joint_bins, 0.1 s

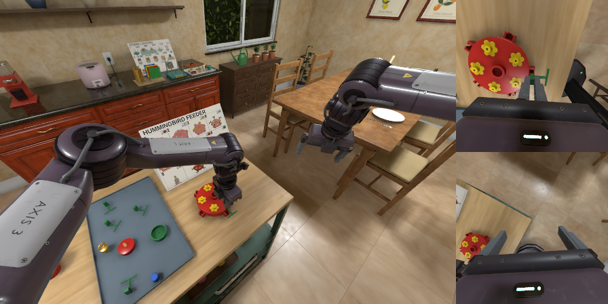R joints 134 52 -131 100 -73 9 155, 549 -342 283, 27 -11 -96, -39 -92 -1, 110. L joints 94 0 -114 72 -68 12 -73, 507 -30 89, 0 0 -100, -83 -56 0, 8. Torso joints 778. Base. Camera 141 -10 677, 75 -5 -66, -7 -100 0

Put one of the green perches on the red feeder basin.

128 128 128 128 128 128 128 255 128 128 128 127 128 128 128 13 128 128 128 128
